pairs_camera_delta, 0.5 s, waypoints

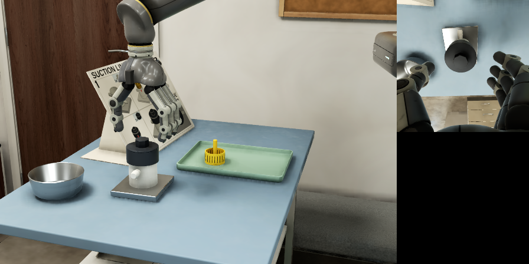R -137 -13 1266, 0 95 31, 92 12 -36, 113, tips 0 -70 176, 30 67 178, 0 67 178, -30 67 178. Base. Camera 1394, 1 -95 -31

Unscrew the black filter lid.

position x=-4 y=+46 z=+21 rotation rx=-0.1 ry=-0.1 rz=+0.0 grip=-34 thumb thumb_x=+0 thumb_y=+12 thumb_z=+0 index index_x=+0 index_y=-24 index_z=+0 middle middle_x=+0 middle_y=-24 middle_z=+0 ring ring_x=+0 ring_y=-24 ring_z=+0 | base forward=+0 left=+0 turn_left=+0.0
